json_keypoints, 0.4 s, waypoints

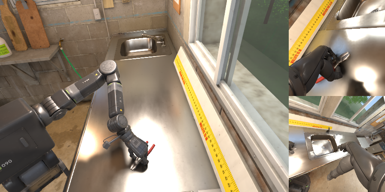R 297 42 1604, 0 0 -100, 100 0 0, 96, tips 15 -12 123, 21 106 124, 4 106 125, -13 107 122, -28 104 102. L 404 374 1025, 0 0 -100, -99 -15 0, 14, tips 17 -25 106, 18 -65 107, 6 -44 68, -9 -40 61, -21 -39 55. Camera 803 83 1789, -58 54 -61, 73 67 -9
{"right": {"points": [296.9, 41.6, 1723.5, 239.4, 41.6, 1603.3, 355.4, 41.7, 1603.8], "thumb": [14.9, -12.0, 123.1], "index": [21.1, 105.6, 124.2], "middle": [3.9, 106.3, 125.3], "ring": [-12.6, 106.7, 121.6], "little": [-28.2, 104.3, 102.2]}, "left": {"points": [404.1, 373.3, 1145.1, 387.4, 371.1, 1025.1, 421.2, 376.2, 1025.2], "thumb": [16.7, -25.1, 106.2], "index": [17.5, -65.0, 106.9], "middle": [6.0, -43.5, 68.1], "ring": [-9.5, -40.3, 60.9], "little": [-21.0, -39.4, 54.9]}}

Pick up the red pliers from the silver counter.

{"right": {"points": [297.4, 41.7, 1723.4, 239.9, 41.8, 1603.2, 355.9, 41.8, 1603.6]}, "left": {"points": [404.2, 374.4, 1145.6, 395.7, 372.8, 1025.5, 415.4, 375.9, 1025.7], "thumb": [18.6, -42.4, 99.5], "index": [21.6, -45.6, 97.2], "middle": [6.0, -43.5, 64.1], "ring": [-10.4, -41.3, 56.9], "little": [-21.1, -40.5, 52.2]}}
